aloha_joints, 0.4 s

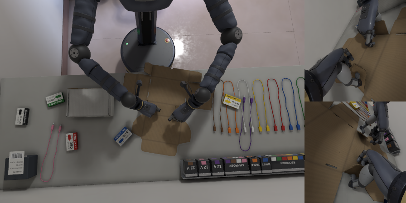R joints 66 23 -79 69 84 -52 -27, 611 -39 801, -1 -4 -100, 41 91 -4, 29, tips 16 16 107, 16 77 108, 6 44 74, -10 40 66, -21 39 59. L joints 64 31 -72 69 84 -44 -24, 663 104 831, 8 -10 -99, -61 78 -12, 30, tips 16 -16 107, 16 -78 107, 7 -43 74, -10 -40 66, -21 -39 59. Torso joints 663. Base. Camera 712 -42 1778, -14 2 -99, 9 100 1
[1.113, 0.540, -1.250, 1.210, 1.469, -0.774, -0.419, 0.31, 0.016, -0.016, 0.107, 0.016, -0.078, 0.107, 0.007, -0.043, 0.074, -0.010, -0.040, 0.066, -0.021, -0.039, 0.059, 1.152, 0.405, -1.372, 1.207, 1.464, -0.904, -0.471, 0.30, 0.016, 0.016, 0.107, 0.016, 0.077, 0.108, 0.006, 0.044, 0.074, -0.010, 0.040, 0.066, -0.021, 0.039, 0.059, 0.663, 0.000, 0.000, 0.000]

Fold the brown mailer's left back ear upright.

[1.120, 0.546, -1.217, 1.184, 1.529, -0.821, -0.513, 0.30, 0.017, -0.016, 0.106, 0.016, -0.078, 0.108, 0.007, -0.043, 0.075, -0.010, -0.040, 0.066, -0.021, -0.039, 0.059, 1.149, 0.401, -1.375, 1.198, 1.463, -0.905, -0.467, 0.31, 0.016, 0.017, 0.106, 0.015, 0.080, 0.109, 0.006, 0.044, 0.074, -0.010, 0.038, 0.068, -0.021, 0.039, 0.060, 0.663, 0.000, 0.000, 0.000]
